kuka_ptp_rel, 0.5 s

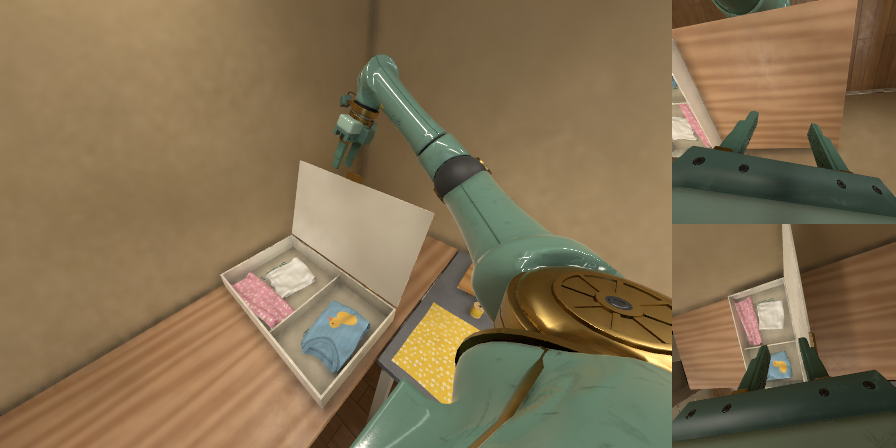R joints 85 56 -41 65 128 -135 -128, 547 -475 422, 28 22 -93, 8 -98 -20, 40. L joints 88 62 -76 121 127 -112 80, 407 254 301, 7 -10 -99, 27 96 -8, 70. Torso joints 398. Base. Head -42 36. Camera 112 -58 650, 60 -54 -59, -67 -74 0

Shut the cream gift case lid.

R: PTP_REL {A1 -0.06, A2 2.32, A3 1.56, A4 -4.05, A5 -0.10, A6 -1.39, A7 -4.70}
L: PTP_REL {A1 -0.03, A2 0.02, A3 0.01, A4 -0.04, A5 -0.01, A6 0.02, A7 -0.07}
